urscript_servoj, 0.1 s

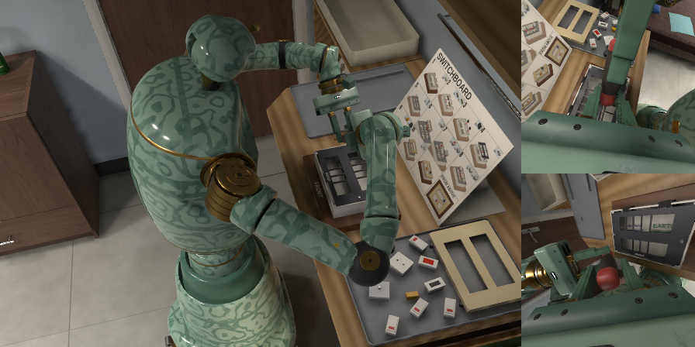R joints 76 42 -54 120 127 -87 92, 416 -49 249, -7 70 -71, 7 -70 -71, 45. L joints 69 29 -54 125 105 -94 -153, 412 -11 216, 7 -66 -74, -99 -10 0, 26. Torso joints 267. Base. Camera 85 -1005 1242, 6 67 -74, 97 -21 -11
servoj([1.3253, 0.7387, -0.9428, 2.1029, 2.2117, -1.5235, 1.6078]) # right
rq_move(150) # right
servoj([1.2077, 0.5126, -0.9400, 2.1754, 1.8330, -1.6334, -2.6743]) # left
rq_move(194) # left
set_torso([0.267])
set_base([0.000, 0.000, 0.0000])

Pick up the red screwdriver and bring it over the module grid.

servoj([1.3267, 0.7402, -0.9426, 2.1021, 2.2150, -1.5245, 1.6073]) # right
rq_move(243) # right
rq_move(255) # left
set_base([0.000, 0.000, 0.0003])
